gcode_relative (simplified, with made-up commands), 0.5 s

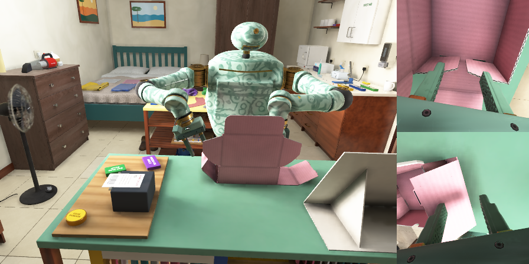R 554 -177 904, -2 40 -92, 4 -91 -40, 50. L 527 102 886, 0 0 -100, -100 2 0, 54. Base. Camera 1405 -90 1325, -92 -10 -37, -11 99 1

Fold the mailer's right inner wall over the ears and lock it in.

T1 G91 G1 X-2.6 Y58.2 Z-14.5 A-0.6 B0.0 C0.2 S45.8
T2 G91 G1 X0.0 Y0.0 Z0.0 A0.0 B0.0 C0.0 S54.6
